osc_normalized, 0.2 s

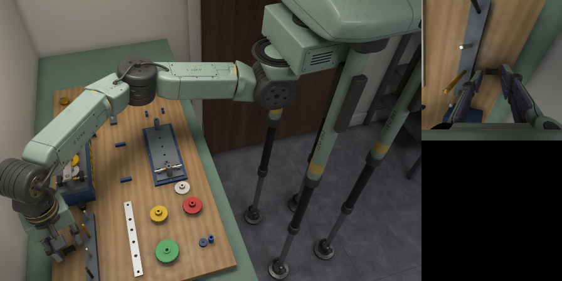R 824 217 44, -1 0 -100, 96 29 -1, 38. Base. Camera 634 658 791, -22 -63 -74, -95 33 1

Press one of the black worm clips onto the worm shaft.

[-0.001, -0.001, -0.023, -0.001, 0.001, 0.007, 0.37, 0.000, 0.000, 0.000]
